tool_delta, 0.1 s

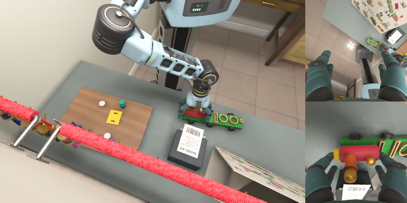R 188 625 308, 4 98 -19, 98 -7 -17, 96, tips 19 -56 131, 19 56 131, -19 57 131, -19 -56 131. L 523 202 285, 0 100 0, -97 0 -24, 112, tips 19 66 131, 19 -66 131, -19 -66 131, -19 66 131. Base. Camera 1463, 2 86 51, 100 -3 0

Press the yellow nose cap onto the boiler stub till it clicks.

R501500503500500500481t500503501i500495501m500496501r500504501 L500500500 B500500500
